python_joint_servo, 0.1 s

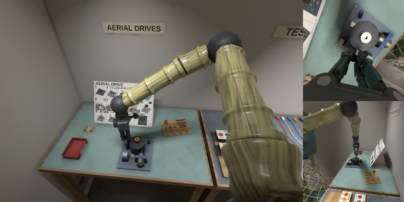R joints 109 38 49 114 -86 -58 -3, 657 -153 949, -1 0 -100, -95 30 1, 16. Torso joints 773. Base. Head -27 39. Camera 126 -40 1632, 69 -36 -63, -46 -89 0
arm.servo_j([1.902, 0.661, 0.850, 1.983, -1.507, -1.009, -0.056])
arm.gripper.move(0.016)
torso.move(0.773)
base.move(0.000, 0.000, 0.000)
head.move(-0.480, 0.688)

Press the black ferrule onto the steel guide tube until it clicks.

arm.servo_j([1.895, 0.661, 0.852, 1.983, -1.515, -1.008, -0.052])
arm.gripper.move(0.008)
torso.move(0.774)
